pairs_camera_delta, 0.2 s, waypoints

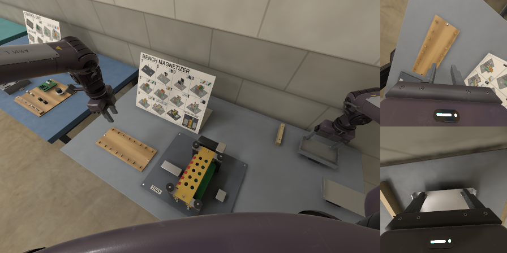R 622 75 739, 0 58 81, 85 42 -31, 95. L -330 -46 657, 0 59 81, 8 -81 59, 36. Base. Camera 1507, 0 -59 -81

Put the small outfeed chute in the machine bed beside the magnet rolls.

R: position x=-6 y=-13 z=-22 rotation rx=-0.3 ry=-0.2 rz=+0.2 grip=-10 | L: position x=+0 y=+0 z=-1 rotation rx=+0.1 ry=+0.0 rz=+0.0 | base forward=+0 left=+0 turn_left=+0.0
